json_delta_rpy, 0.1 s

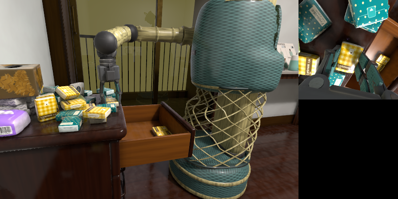R 665 284 674, -4 -2 -100, -95 -31 4, 47. Base. Camera 580 924 872, -12 -95 -29, -99 12 3

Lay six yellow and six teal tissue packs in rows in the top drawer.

{"arm": {"position": {"x": 0.1, "y": 0.0, "z": 5.0}, "rotation": {"roll": 0.2, "pitch": 0.1, "yaw": 0.0}, "grip": 0.41}}
